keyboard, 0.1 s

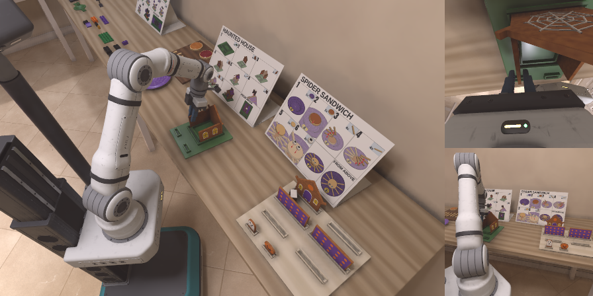R -176 849 852, -30 94 -16, 47 0 -88, 17. Base. Camera 912, -4 78 62, 100 5 0

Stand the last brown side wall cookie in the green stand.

> d1 r1
